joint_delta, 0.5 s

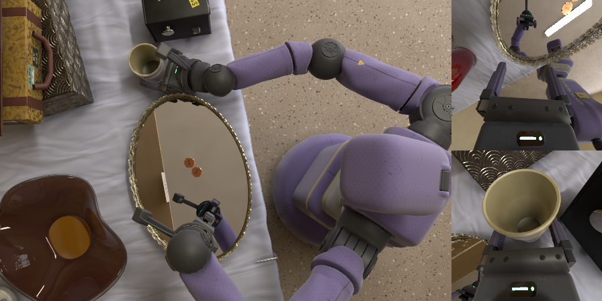R joints 96 1 -80 54 -152 44 56, 635 65 46, 86 26 -44, 29 -96 0, 68. L joints 4 124 30 98 125 -99 23, 346 292 166, 0 0 -100, 0 -100 0, 68. Torso joints 122. Camera 362 164 968, 4 -4 -100, -83 -56 -1

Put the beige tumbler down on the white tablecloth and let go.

R542641519836513701573500 L500500500500500500499500
